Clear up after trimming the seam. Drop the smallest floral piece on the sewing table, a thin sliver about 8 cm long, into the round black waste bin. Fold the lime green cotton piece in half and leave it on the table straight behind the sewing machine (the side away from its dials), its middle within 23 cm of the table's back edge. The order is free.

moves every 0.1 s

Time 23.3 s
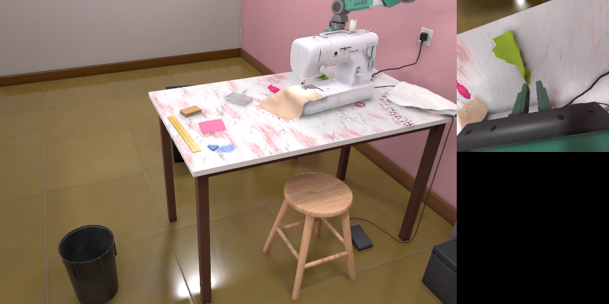C532 R628668742493599488594511534015e679576685

R496509497498500497504
R491519493496501494512
R485529489494501491500
R485534487494501490503
R487532488494501491500
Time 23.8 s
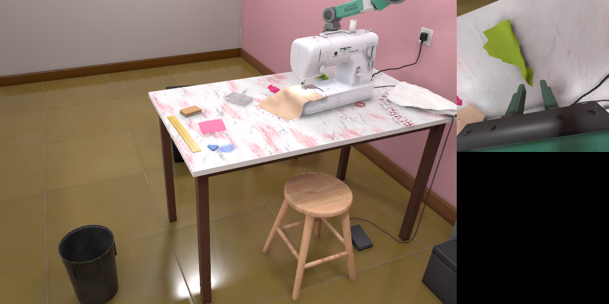C532 R623679739503598481595503532030e667578691

R491528490496501494500
R496524493498500497500
R499522494
R500520495
R500517496500500500497
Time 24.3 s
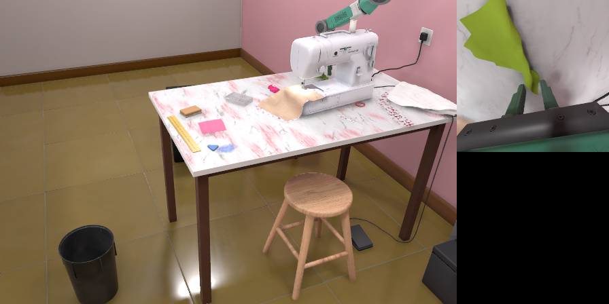C532 R621692735509597477595499531030e654580693

R500510498501500500497
hold
hold
R500500501500500500473
hold
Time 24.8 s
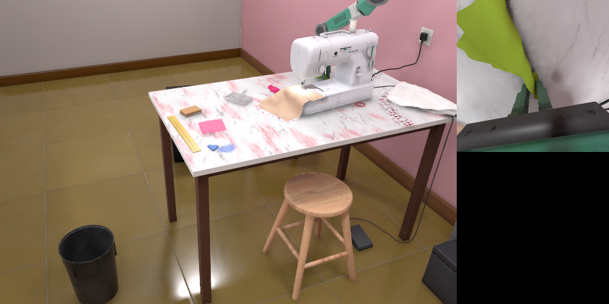C532 R621694734509597478595499531016e652580693

hold
hold
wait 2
R502491501499498500500e510497502
R504481503499496501500e520495501
R508477505499494501500
